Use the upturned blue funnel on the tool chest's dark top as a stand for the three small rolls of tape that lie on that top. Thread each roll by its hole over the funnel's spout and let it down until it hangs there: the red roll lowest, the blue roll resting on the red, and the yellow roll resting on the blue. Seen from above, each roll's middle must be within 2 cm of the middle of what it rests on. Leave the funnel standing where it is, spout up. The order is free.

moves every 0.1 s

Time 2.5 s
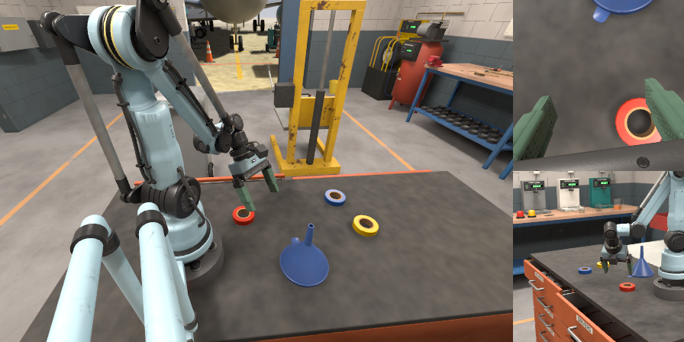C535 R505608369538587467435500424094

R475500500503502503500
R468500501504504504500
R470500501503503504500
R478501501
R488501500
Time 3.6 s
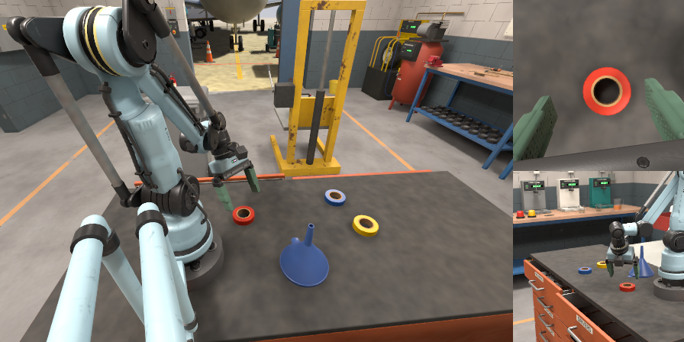C535 R491608369532590471434500425094

R494500499501490501500
R493500499501487502500
R493501499502486503500
R494501499502488503500
R495500500501491501500
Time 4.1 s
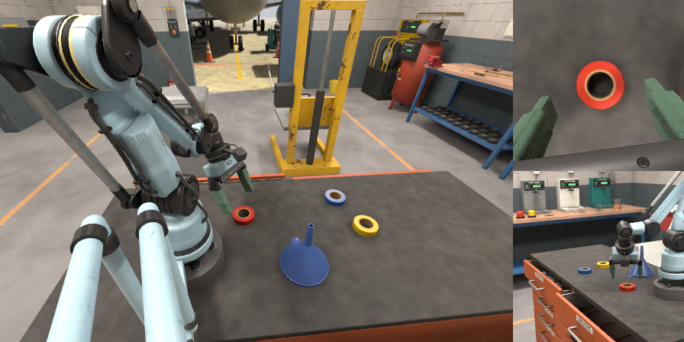C535 R488608369534592480450500414094

R496500500501494501500
hold
R499500500500499500500
R500500500
hold
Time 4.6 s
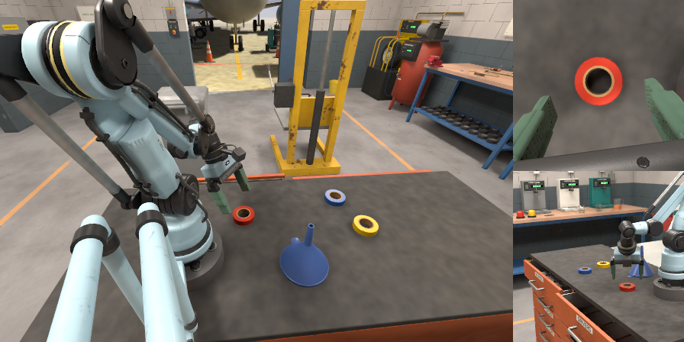C535 R487608369535592482455500411094

hold
R503505498
R506512497500499500500
R509519496500497500500
R510521496500497500500
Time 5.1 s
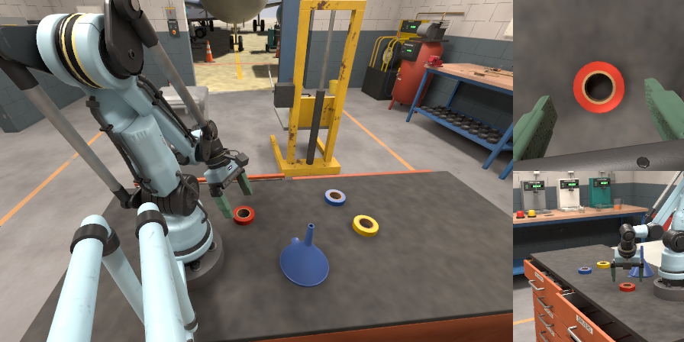C535 R489611368535592482456500410094

R509519496500499500500
R507516496500502500460
R504512497500502500460
R503508498500502500460
R502504499500501500461
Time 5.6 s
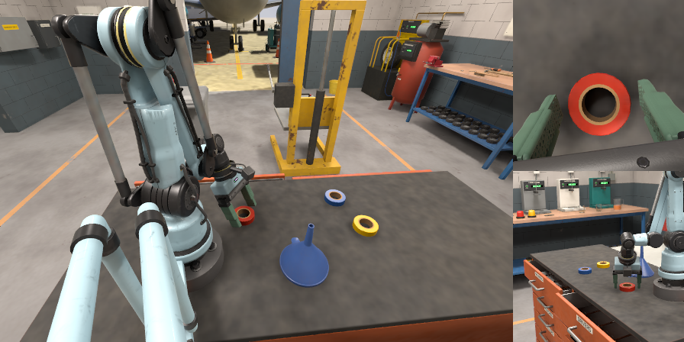C535 R492619366535592483455500411074

hold
hold
hold
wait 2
R501492499500501500500
R503482497500502500500
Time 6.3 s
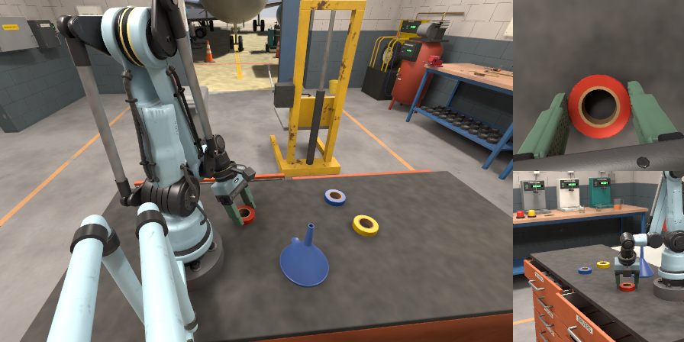C535 R493619366535592482455500411061

R505476493500501501500
R508475491500500502500
R509476491500499502500
R511474489500498503500
R515472485501497504500
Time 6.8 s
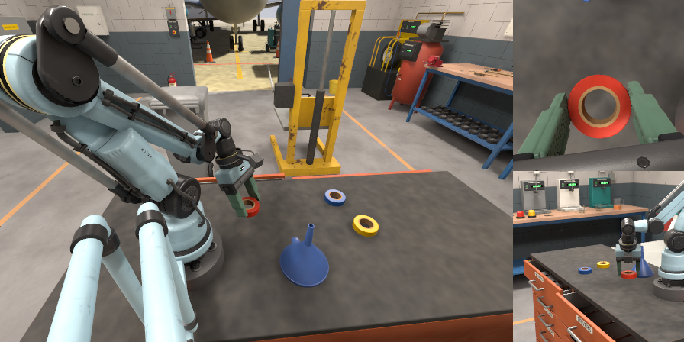C535 R496607362531593482455498411061

R519470481502496504500
R523469477502494503500
R528467472503492502500
R533468468502491500500
R536470465502491498500
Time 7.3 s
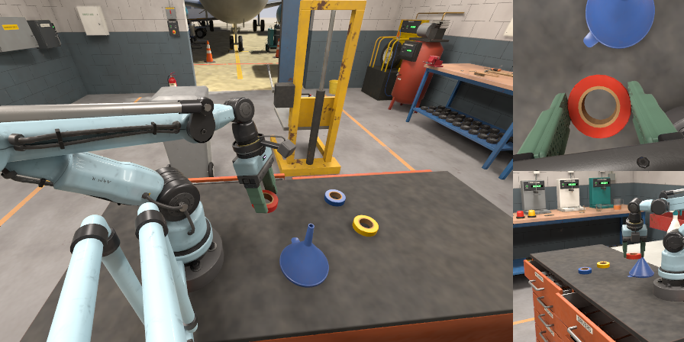C535 R509591350528596490465500406061

R538475465500491496500
R539479464499492494500
R536486467497494494500
R531492470497497495500
R524498477497499496500
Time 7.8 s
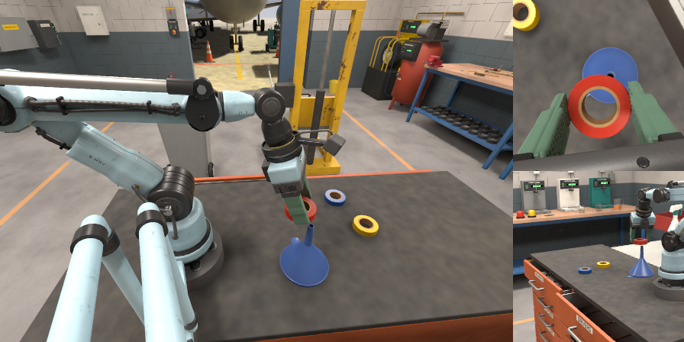C535 R526582333536593492475501403061

R516501485
R509502492
hold
hold
hold
hold
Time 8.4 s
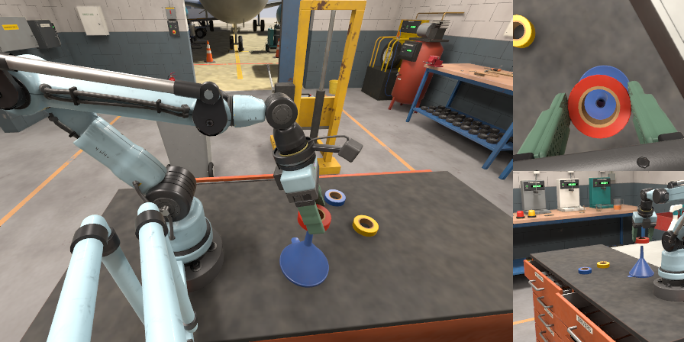C535 R530583329538592490476500403061

R499507501
R498516501
R498525500
R499531500
R500531500
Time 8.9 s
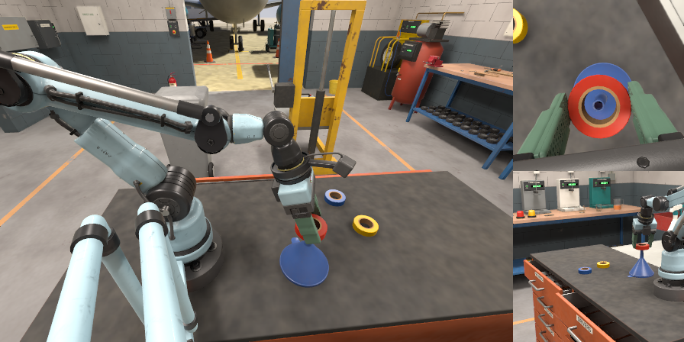C535 R530592329538592490476500403061

R500528500
R500522500
R500517500
R500511500
R500507500
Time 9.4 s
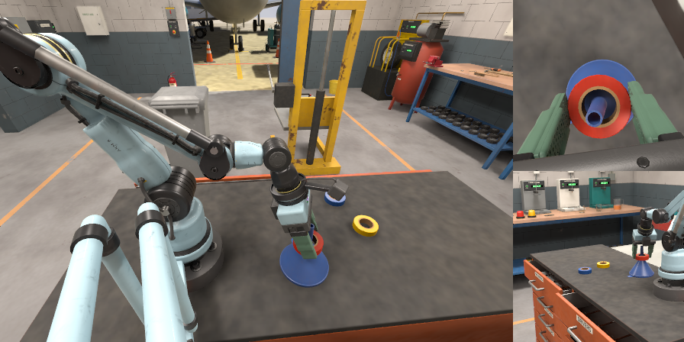C535 R530602329538592490476500403061

hold
R500501500
hold
hold
R500500500500500499515
hold
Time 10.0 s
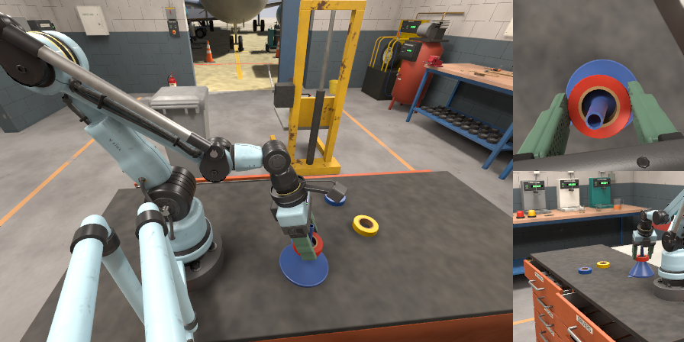C535 R530603329538592490475500403061

R500500500500500500500
hold
hold
hold
hold
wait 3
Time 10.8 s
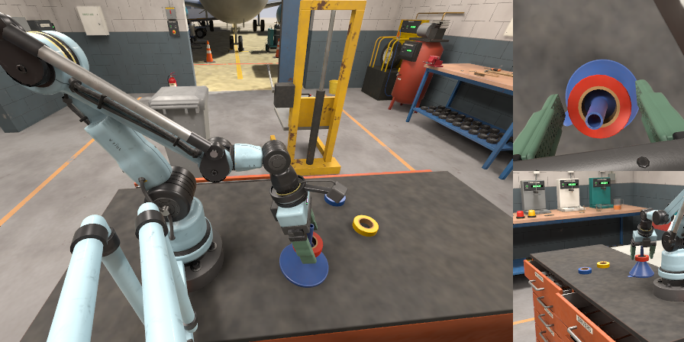C535 R530603329538592490476500403076

R500491500500500500518
R500481501
R501467503500498499500
R503459507499497498500
R507459516499494497500
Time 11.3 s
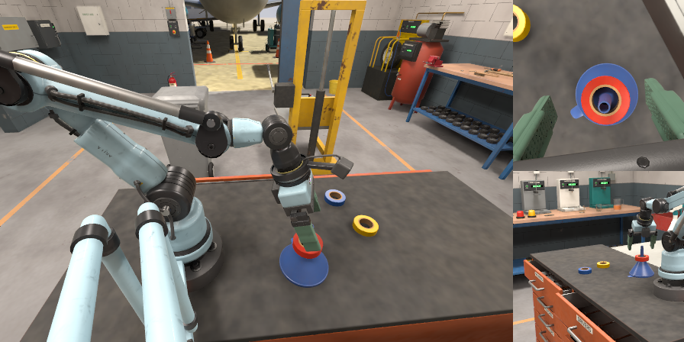C535 R530589331539591491478500402094

R512465526499490496500
R518475539499486494500
R522485549499483492500
R524495554499483491500
R524503554500484490500
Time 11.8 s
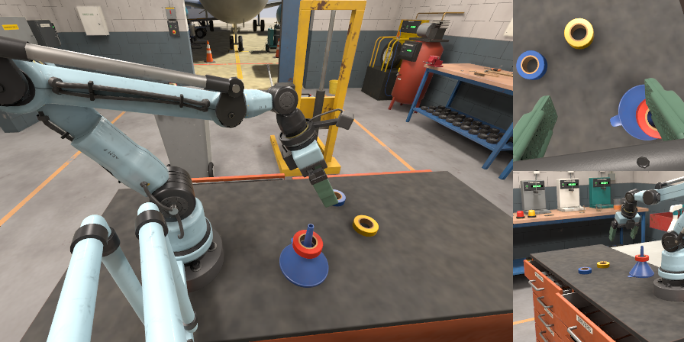C535 R540581352551586500503498400094

R525510554501486490500
R525515553502487490500
R525521550502490490500
R525526547502491490500
R523533541503493492500
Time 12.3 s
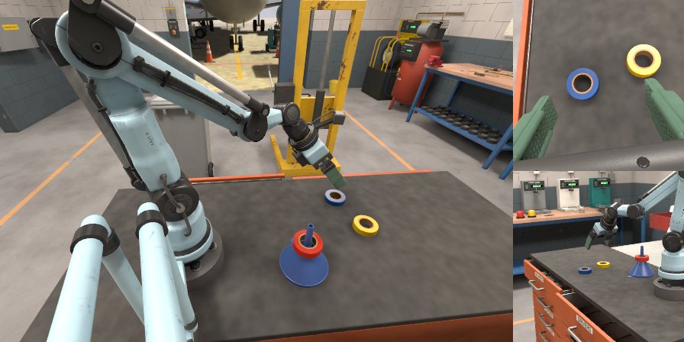C535 R552590377563576512521498402094

R521537533503495493500
R517537522502497495500
R513533514502499496500
R508525507
R504517502501500499500
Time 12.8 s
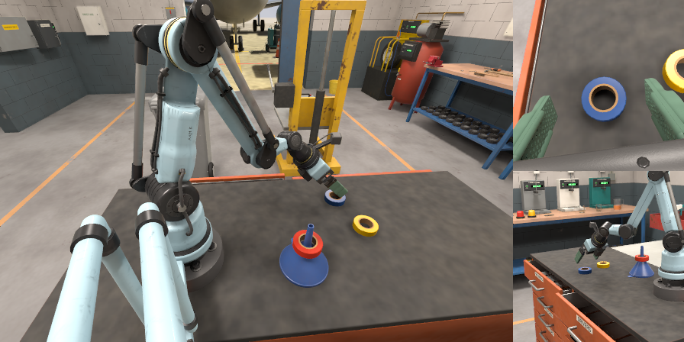C535 R559605386568571517524500403094

R502509500
hold
hold
hold
R503506501
R506512501
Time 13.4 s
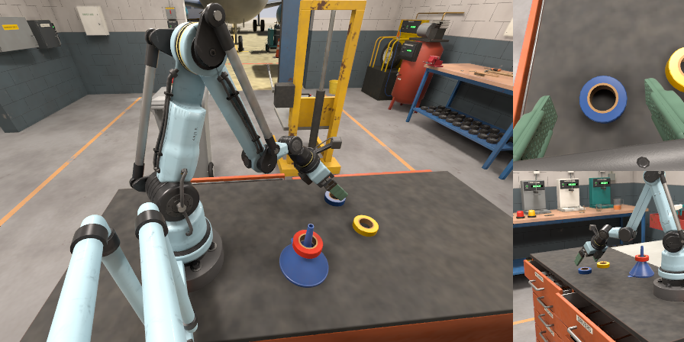C535 R560608386568571517524500403094

R509518501
R510521501
R509520502
R507517502500500500460
R505512501500500500460
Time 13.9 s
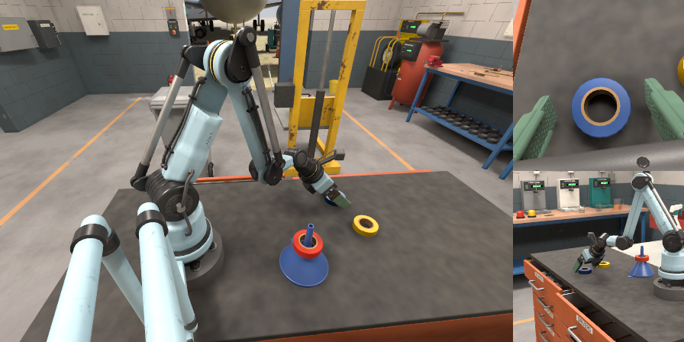C535 R564617386568571518525500403094

R503508501500500500460
R501504500
R500501500499500500467
R500500500
R500500500500500500500
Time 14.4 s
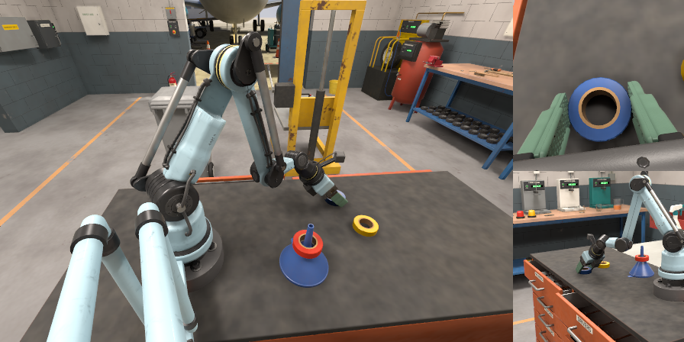C535 R565619386569571517525499403061

hold
hold
hold
R499492498
R497482495500501500500
R493471488500504501500
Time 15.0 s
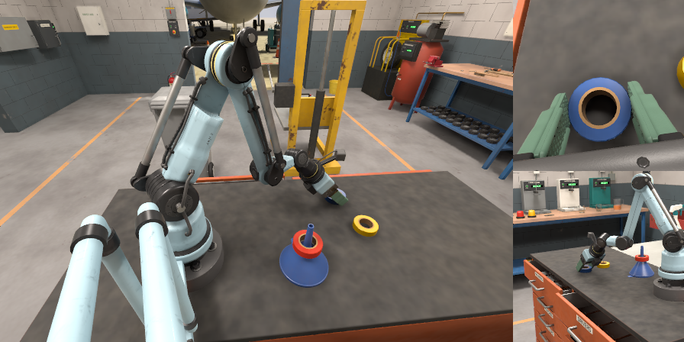C535 R564616386568571517524500403061

R489464481500507502500
R483460472500511503500
R479462465499515503500
R477465460499519503500
R476468458499521503500
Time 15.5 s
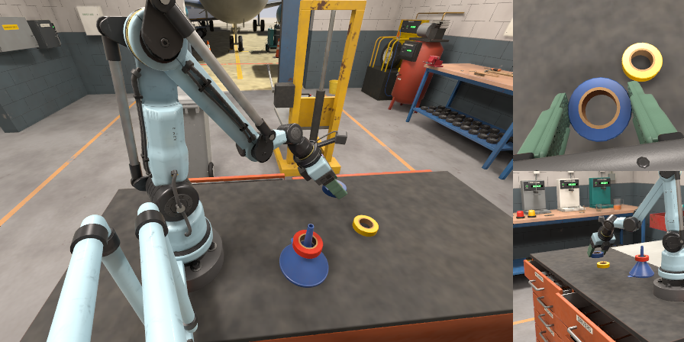C535 R557599374567574505507500400061

R475471455499523502500
R473473453498524500500
R472476452498525499500
R471479451498525498500
R471483450499525497500
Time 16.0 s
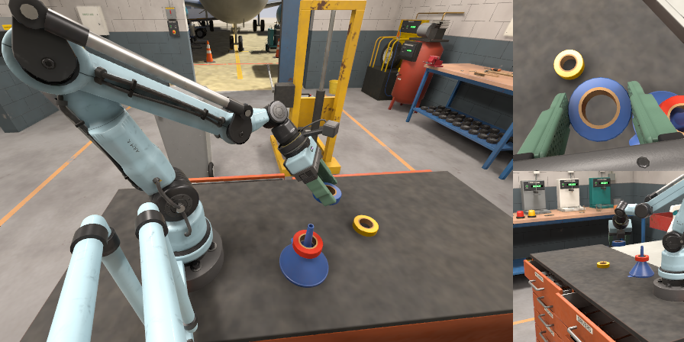C535 R542585349562575475464499407061

R472487452499523496500
R476493459498519496500
R480497466498516497500
R485500476499511498500
R490501484499507499500
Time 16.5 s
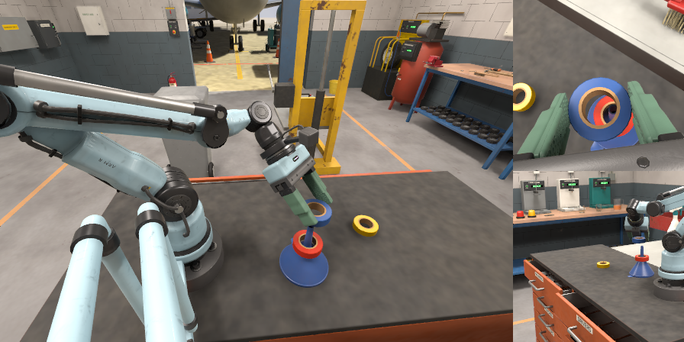C535 R531582330555571456438500422061

hold
R499500497500501500500
R500500500
hold
hold
